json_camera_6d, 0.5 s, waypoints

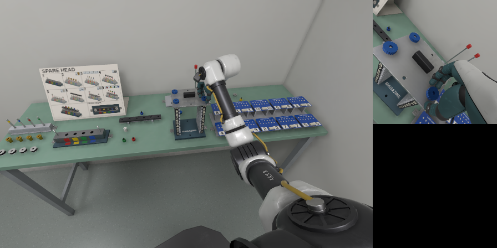R 83 -121 775, 0 70 71, -40 -65 64, 34, tips 15 22 125, 24 71 125, 6 71 125, -10 40 65, -22 39 59. Base. Head -28 45. Camera 713, 0 -70 -71
{"arm": {"position": [0.083, -0.121, 0.775], "rotation": [-0.915, 0.291, -0.280, -0.404, -0.651, 0.643], "gripper": 0.034, "thumb": [0.015, 0.022, 0.125], "index": [0.024, 0.071, 0.125], "middle": [0.006, 0.071, 0.125], "ring": [-0.010, 0.040, 0.065], "little": [-0.022, 0.039, 0.059]}, "base": [0.000, 0.000, 0.000], "head": [-0.487, 0.786]}

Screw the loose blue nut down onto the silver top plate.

{"arm": {"position": [0.083, -0.122, 0.776], "rotation": [-0.235, 0.695, -0.680, -0.972, -0.166, 0.166], "gripper": 0.034, "thumb": [0.015, 0.022, 0.125], "index": [0.024, 0.071, 0.125], "middle": [0.006, 0.071, 0.125], "ring": [-0.010, 0.040, 0.066], "little": [-0.022, 0.039, 0.060]}, "base": [0.000, 0.000, 0.000], "head": [-0.487, 0.787]}
